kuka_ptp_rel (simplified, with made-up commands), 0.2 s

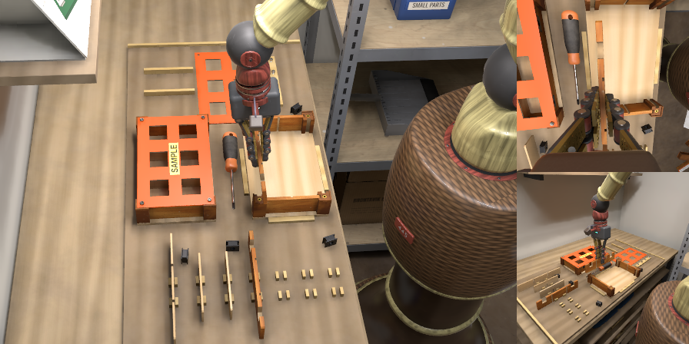R joints 27 9 32 101 0 44 86, 449 -211 132, -10 5 -99, -91 39 11, 7. Torso joints 298. Base. Camera 978 623 1208, -35 -55 -75, -87 48 5

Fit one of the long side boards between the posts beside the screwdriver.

PTP_REL {A1 3.72, A2 2.16, A3 -0.15, A4 -1.84, A5 -0.78, A6 0.90, A7 -3.03}
GRIP(0.5)
